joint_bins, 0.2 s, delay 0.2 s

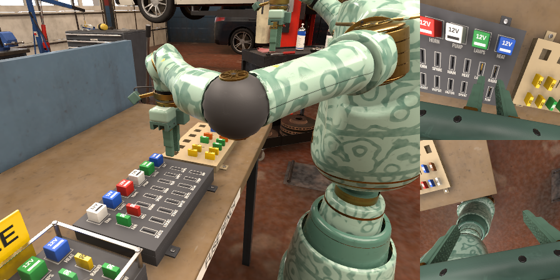R joints 142 61 -101 132 -98 119 -150, 331 -241 300, 0 0 -100, 0 -100 0, 110. L joints 85 56 -77 105 119 -113 85, 486 294 105, 0 0 -100, 0 -100 0, 20. Torso joints 289. Base. Camera 172 838 427, 33 -84 -43, -93 -36 -1

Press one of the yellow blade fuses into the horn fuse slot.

128 128 128 128 128 128 128 255 129 107 121 126 123 131 145 46 128 128 128 128
